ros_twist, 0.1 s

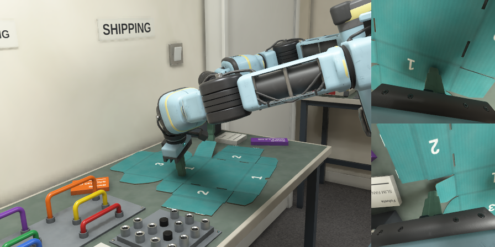R 585 -186 856, 1 0 -100, 1 100 0, 0. L 590 61 815, 1 -26 -97, 0 97 -26, 0. Base. Camera 104 1054 1265, 41 -87 -26, -91 -42 -4

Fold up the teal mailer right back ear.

right_twist: {linear: {x: 0.001, y: 0.110, z: 0.035}, angular: {x: 0.36, y: -0.01, z: 0.02}}
right_gripper: {position: 0.000}
left_twist: {linear: {x: 0.000, y: 0.000, z: 0.000}, angular: {x: 0.00, y: 0.00, z: 0.00}}
left_gripper: {position: 0.000}
cmd_vel: {linear: {x: 0.000, y: 0.000}, angular: {z: 0.00}}
